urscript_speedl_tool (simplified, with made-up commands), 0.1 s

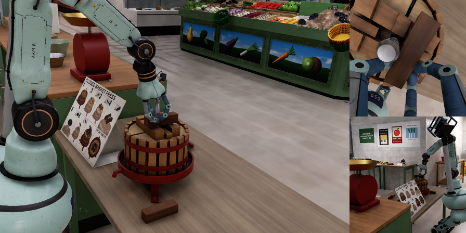R -44 430 1079, 21 97 14, 53 1 -85, 25, tips 0 -30 147, 8 14 141, -7 14 141. Base. Camera 701, 2 37 93, 100 -4 0

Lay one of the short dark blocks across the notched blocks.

speedl(in_tool([-0.009, 0.002, 0.016, 0.00, 0.00, 0.00]), a=5)
rq_move(237)
set_thumb([0.000, 0.000, 0.000])
set_index([0.000, 0.000, 0.000])
set_middle([0.000, 0.000, 0.000])
set_base([0.000, 0.000, 0.00])
